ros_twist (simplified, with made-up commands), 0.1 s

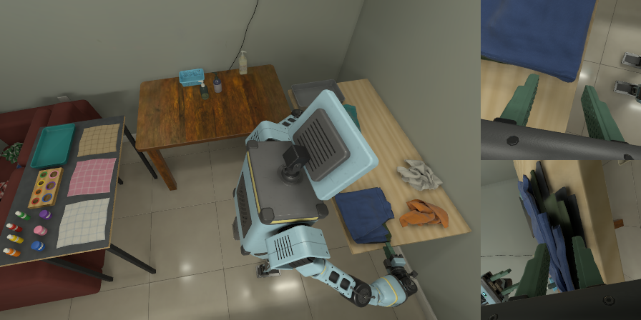R 556 -216 843, 18 93 -31, -5 -31 -95, 27. L 403 125 976, 22 -36 -91, -98 -5 -21, 50. Base. Camera -195 -453 2207, 5 55 -83, 99 -14 -4

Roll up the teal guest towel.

right_twist: {linear: {x: -0.007, y: -0.037, z: 0.014}, angular: {x: 0.00, y: 0.00, z: 0.00}}
right_gripper: {position: 0.030}
left_twist: {linear: {x: 0.000, y: 0.000, z: 0.000}, angular: {x: 0.00, y: 0.00, z: 0.00}}
left_gripper: {position: 0.050}
cmd_vel: {linear: {x: 0.000, y: 0.000}, angular: {z: 0.00}}
